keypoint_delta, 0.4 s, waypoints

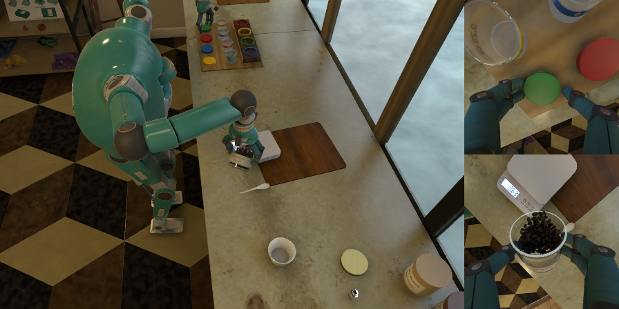R 46 852 686, 4 100 5, 91 -1 -41, 62, tips 0 -43 145, 12 37 146, -12 36 146. L -127 958 1620, 1 100 2, -45 2 -89, 59, tips 0 42 145, 12 -35 147, -12 -34 147. Base. Camera 983, 1 78 63, 100 -1 0

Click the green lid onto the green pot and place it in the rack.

R500500500514499495487500507t500539488i500468491m500468491 L499504499512500522493499484t500490499i500511498m500511498 B500500500
